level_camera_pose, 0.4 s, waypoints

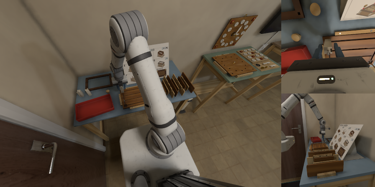R -157 673 513, 0 100 0, 97 1 26, 40. Base. Camera 738, 0 83 56, 100 0 0
R461668378500600500597501526040 B500500500

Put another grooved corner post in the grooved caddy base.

R459652378499600500596501527040
